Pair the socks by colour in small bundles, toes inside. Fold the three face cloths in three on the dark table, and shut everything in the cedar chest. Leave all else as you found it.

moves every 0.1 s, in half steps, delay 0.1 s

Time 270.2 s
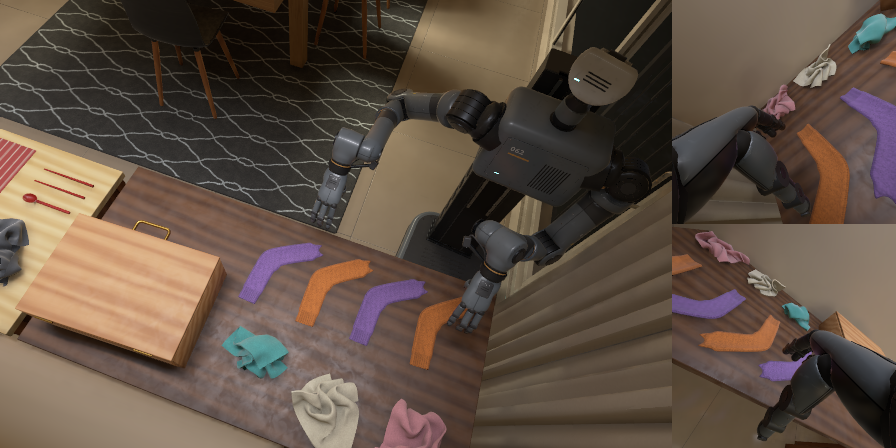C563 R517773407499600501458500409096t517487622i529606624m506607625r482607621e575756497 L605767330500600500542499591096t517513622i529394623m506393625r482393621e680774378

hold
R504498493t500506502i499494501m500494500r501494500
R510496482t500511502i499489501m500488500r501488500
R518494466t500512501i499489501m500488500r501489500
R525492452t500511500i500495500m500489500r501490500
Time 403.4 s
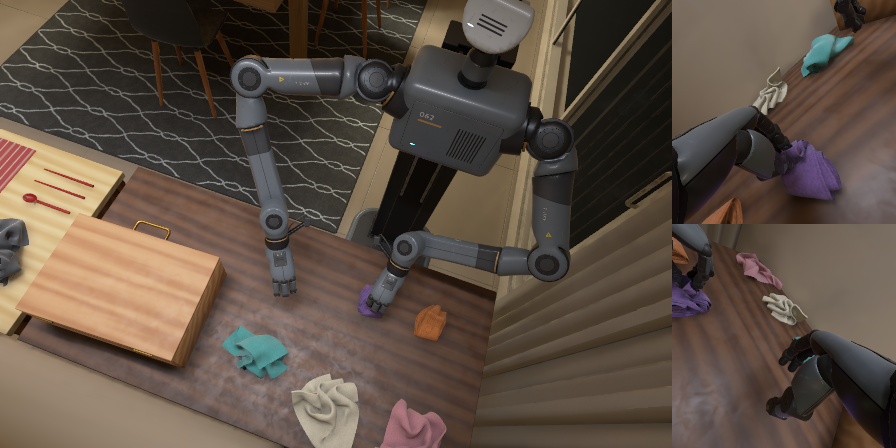C563 R486787354500600498517498401052t517513624i527581625m506581625r484581621e463681443 L551799341495599490546511588001t516462624i524445625m506444625r487445621e648724347

L506498509508500496500t501509499i501491499m500491499r499492500
L505500511509500494500t500502500i500498500m500498500r500498500
L505498511509500494500t500506500i500495500m500495500r499494500
L503496509508500496500t499509500i501491500m500492500r499491500
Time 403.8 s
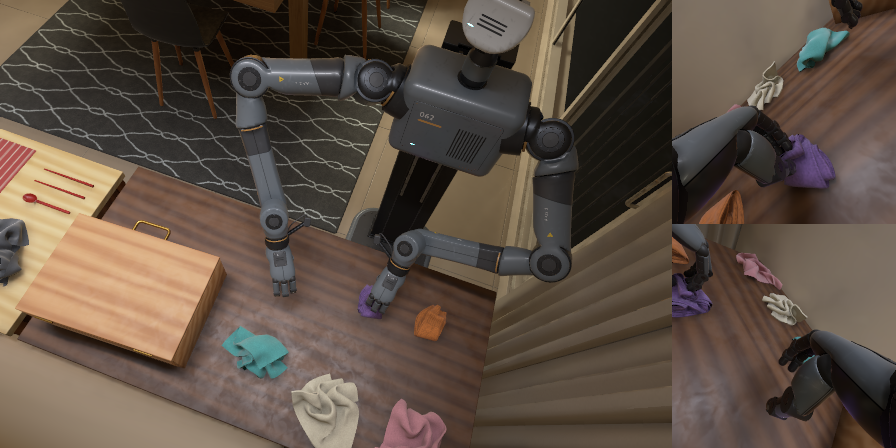C563 R486786354500600498517498401052t517513624i527581625m506581625r484581621e463681443 L552799344499600498546503589014t517468624i525438624m506438624r486438621e648723346

L504488505t500510500m500491500r499491500
L502476501503500499500t500507500r499493500
L501464498r500497500
L500460493
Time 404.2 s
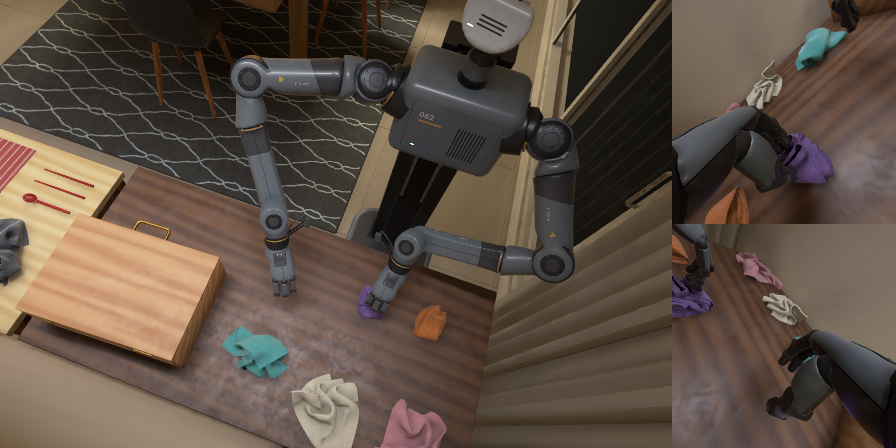C563 R486787354500600498517498401052t517513624i527581625m506581625r484581621e463681443 L553794344500600500546500589032t517478624i526429624m506429624r485428621e649721345

L496460481
L492464466e498474484
L489472452497500501500e496474485
L486482445e493480488
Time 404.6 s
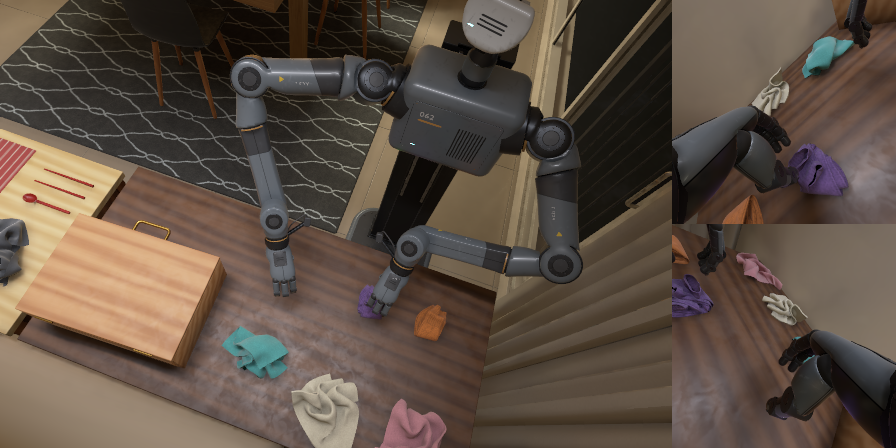C563 R486786354500600498517498402052t517513624i527581625m506581625r484581621e463681443 L552787339499600500546500589033t517478624i526429624m506429624r485428621e650718343

L488492453e494486491
L491496467499500502500
L497498483
L499498494
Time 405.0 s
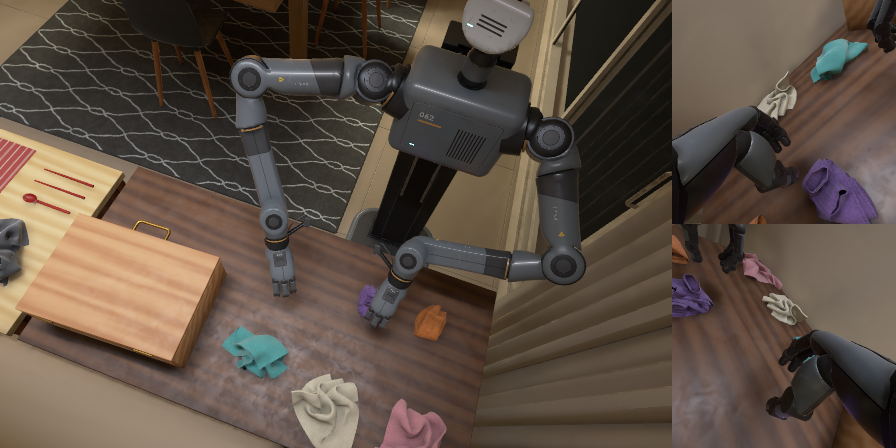C563 R486787354500600498517498401052t517513624i527581625m506581625r484581621e463681443 L549785330499600499546501589033t517478624i526429624m506429624r485428621e649714341

hold
hold
L507500500t500506500i501494500m500494500r499494500
L514500500t500511500i501489500m500489500r499489500
L524500500t500516500i501484500m500484500r499487500
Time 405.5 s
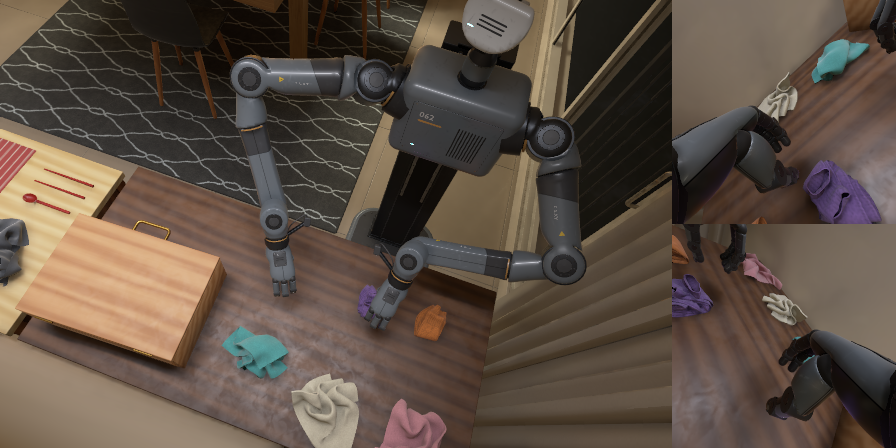C563 R486787354500600498517498401052t517513624i527581625m506581625r484581621e463681443 L550785330499600499546502589039t517481624i526426624m506425624r485425621e650714341

L532500500t500517500i502483500m500483500r499485500
L536500500500502500500t500518500i502483500m500483500r498482500
L539502500t500515499i501486500m500483500r498481500
L540502498500502500500t500513498i501490500m500486500r499489500e535482502
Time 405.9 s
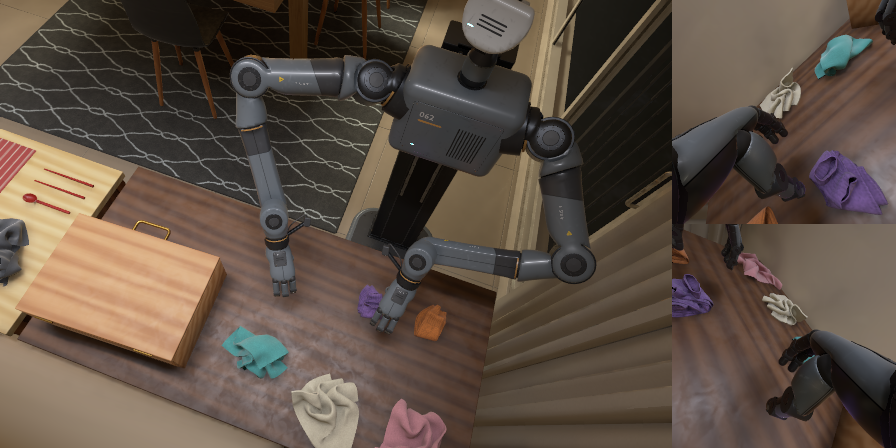C563 R486787354500600498517498401052t517513624i527581625m506581625r484581621e463681443 L557785330499600498546502589082t517503624i528404625m506404625r483404622e657713342

L540500498r499492499e534482504
L538498497500502500500i500496499
L537500499
L537500499501502498500
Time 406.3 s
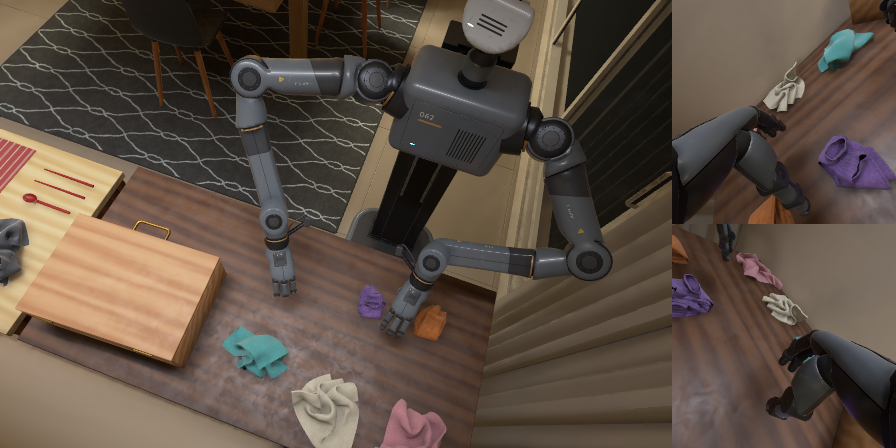C563 R486787354500600498517498401052t517513624i527581625m506581625r484581621e463681443 L565785329499600498547502588096t517512622i529396624m506393625r482394621e663710343

L536500497
L536502497500502500500
L537500496500504500500
L537500496
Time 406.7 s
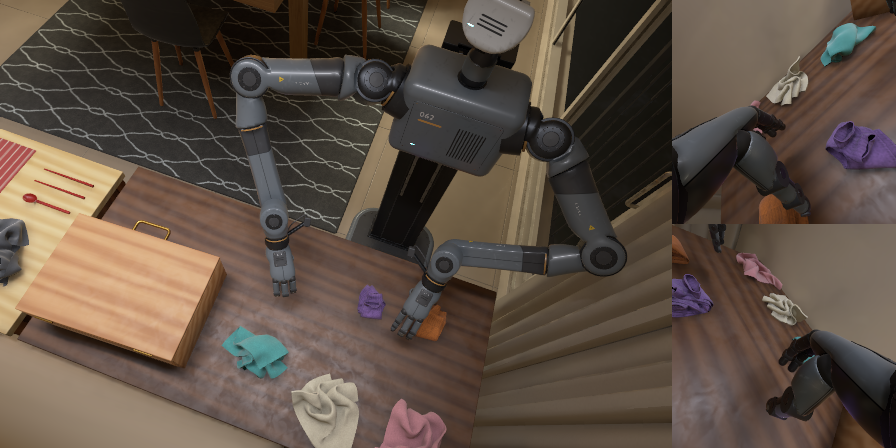C563 R486787354500600498517498401052t517513624i527581625m506581625r484581621e463681443 L572785329499600499549502587096t517513622i529394624m506393625r482393621e671707346

L536500497500502500500e528480509
L534500496500502500500
L534500496500504500500
L534502496
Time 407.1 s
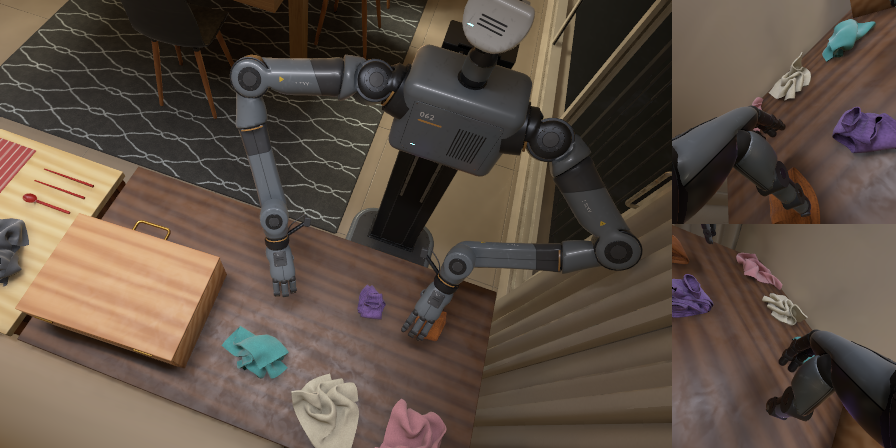C563 R486786354500600498517498401052t517513624i527581625m506581625r484581621e463681443 L580785328499600499551502586096t517513622i529394624m506393625r482393621e677703348

L534504496500502500500
L532508495500504500500
L532514495
L531522494500504500500
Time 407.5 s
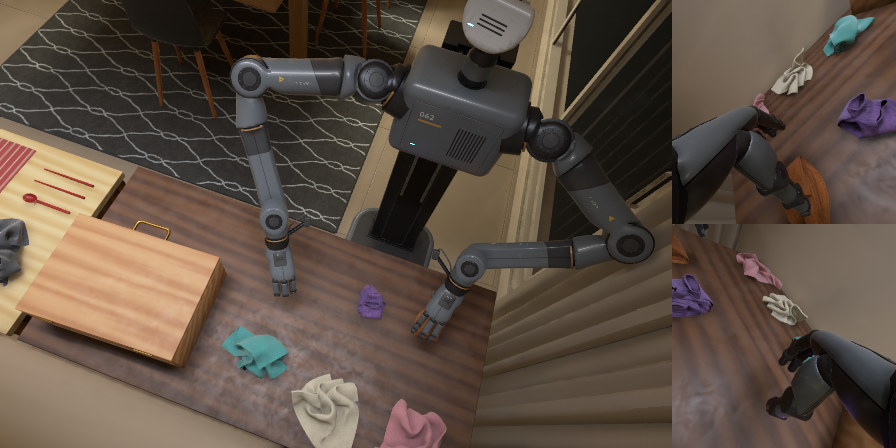C563 R486786354500600498517498401052t517513624i527581625m506581625r484581621e463681443 L588786327499600498553502585096t517513622i529394624m506393625r482393621e684700352

L531524494
L528524495500502500500
L522520496500504500500
L517516497
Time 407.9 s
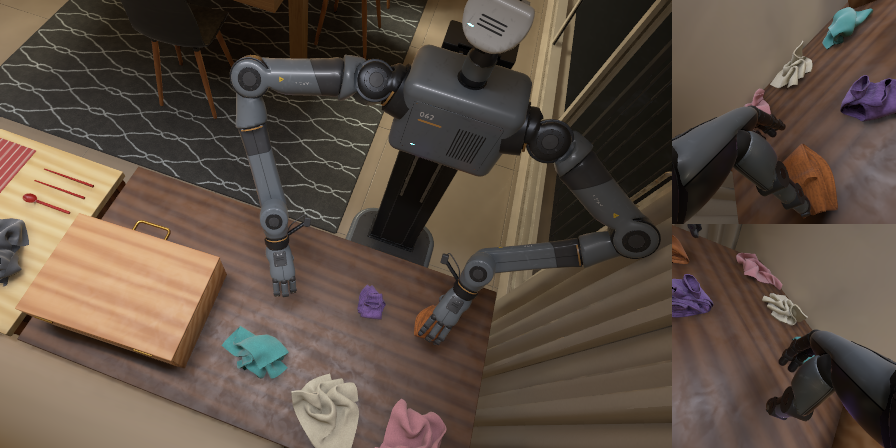C563 R486787354500600498517498401052t517513624i527581625m506581625r484581621e463681443 L594791326499600498555502584096t517513622i529394624m506393625r482393621e687700354

L511510498
L506506499e499496497
hold
hold
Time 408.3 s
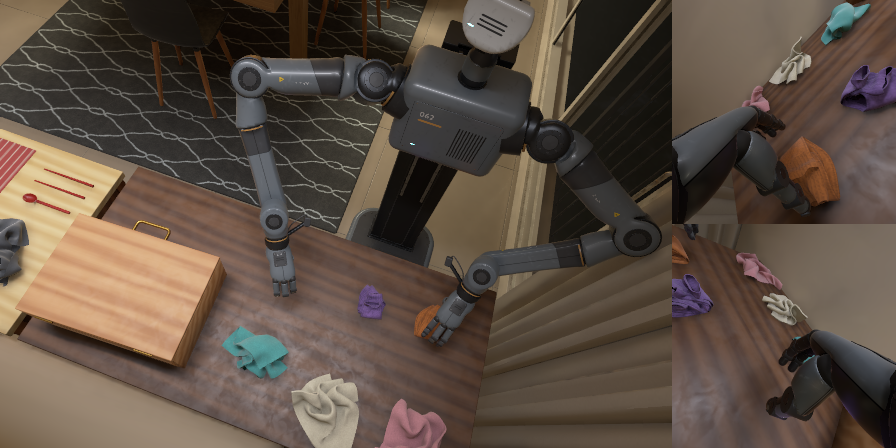C563 R486787354500600498517498402052t517513624i527581625m506581625r484581621e463681443 L597793326499600498556502583096t517513622i529394624m506393625r482393621e688699355

hold
hold
hold
hold
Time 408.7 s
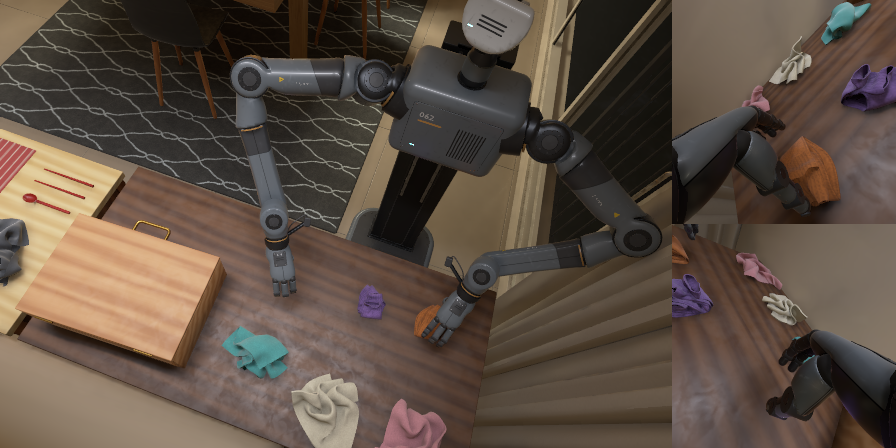C563 R486786354500600498517498401052t517513624i527581625m506581625r484581621e463681443 L597793326499600498556502583096t517513622i529394624m506393625r482393621e688699355

hold
hold
hold
hold
